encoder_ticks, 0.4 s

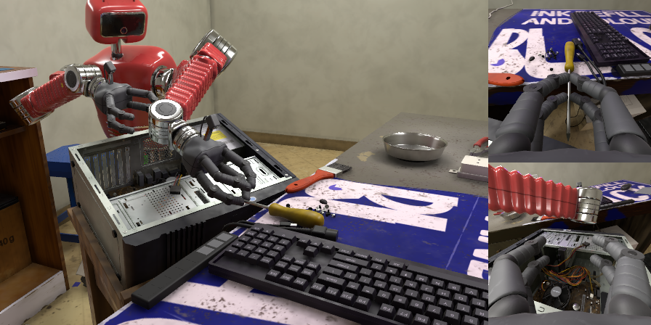R joints 107 -18 -66 67 67 -39 103, 584 411 867, 22 93 -31, 96 -27 -13, 70, tips 18 -43 146, 18 43 147, -18 43 147, -18 -43 147. L joints -29 136 20 66 -118 63 15, 719 726 779, 25 86 -43, 96 -28 0, 0, tips 18 6 146, 18 -6 147, -18 -10 146, -18 8 146. Torso joints 100. Camera 1417 1043 1104, -86 -39 -33, -41 91 -2
3270,1844,1297,2813,2812,1600,3222,70,18,-43,146,18,43,147,-18,43,147,-18,-43,147,1718,3594,2272,2804,708,2767,2215,0,18,6,146,18,-6,147,-18,-10,146,-18,8,146,100

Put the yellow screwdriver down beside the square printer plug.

3270,1843,1297,2813,2812,1600,3223,71,18,-44,147,18,43,147,-18,43,147,-18,-43,147,1676,3623,2291,2739,743,2767,2193,1,18,2,145,18,0,144,-18,-5,144,-18,3,144,100
